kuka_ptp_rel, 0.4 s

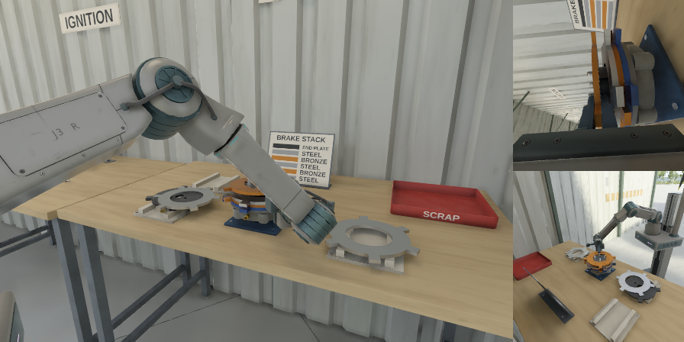R joints -23 67 -30 82 -55 -94 133, 708 258 111, 26 96 -4, -1 -4 -100, 8. Torso joints 511. Base. Camera 260 -328 370, 55 79 -27, 82 -57 -2

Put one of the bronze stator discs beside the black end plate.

PTP_REL {A1 -0.55, A2 -2.57, A3 -0.96, A4 0.94, A5 0.27, A6 -1.02, A7 1.87}
GRIP(0.0)
SET_base({forward 0.0, left 0.0, turn_left 0.05})
